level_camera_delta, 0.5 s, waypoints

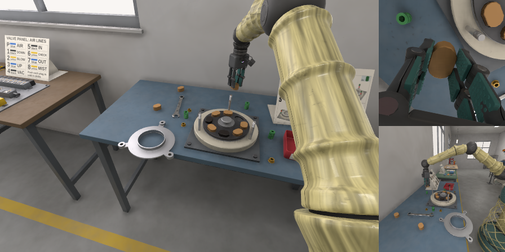R 240 430 905, 1 100 0, -91 1 -42, 32. Base. Camera 608, 0 62 78, 100 0 0

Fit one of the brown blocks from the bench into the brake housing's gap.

R510500380499495500468 B500500500
